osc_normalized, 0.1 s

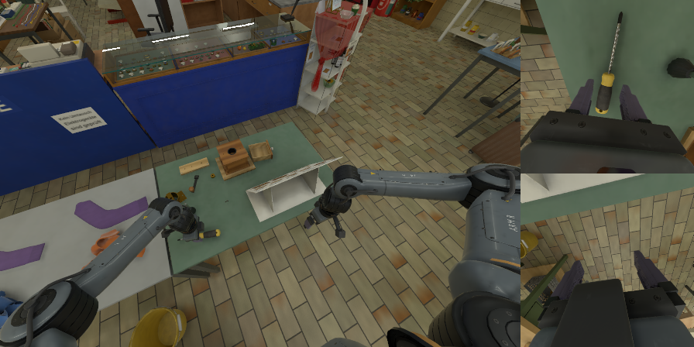R 317 -338 159, 0 0 -100, 0 -100 0, 94. L 505 148 62, 0 0 -100, 96 -26 0, 48. Base. Camera 222 -29 875, 48 -22 -85, -42 -91 0

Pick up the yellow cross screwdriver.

[0.000, 0.000, 0.000, 0.000, 0.000, 0.000, -1.00, -0.001, 0.000, -0.060, 0.000, 0.000, 0.000, -0.03, 0.000, 0.000, 0.000]
